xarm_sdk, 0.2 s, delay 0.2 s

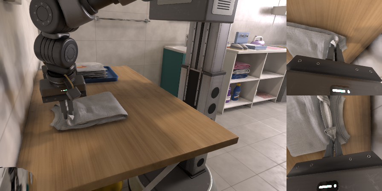R 578 -31 44, -2 26 -96, 99 -11 -5, 6. L 595 112 44, -8 -25 -96, 99 -12 -5, 5. Base. Camera 675 651 318, -50 -78 -37, -85 53 5
right.set_servo_cartesian([578.2, -30.8, 44.2, -177.0, -14.9, 82.6])
right.set_gripper_position(47)
left.set_servo_cartesian([594.6, 111.7, 44.3, -177.0, 15.0, 84.1])
left.set_gripper_position(39)
base.move(0.0, 0.0, 0.0)

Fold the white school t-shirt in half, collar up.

right.set_servo_cartesian([579.0, -30.9, 42.7, -177.1, -15.0, 82.6])
right.set_gripper_position(33)
left.set_servo_cartesian([595.0, 111.4, 43.6, -177.0, 14.9, 84.1])
left.set_gripper_position(25)
base.move(-0.1, 0.0, 0.0)
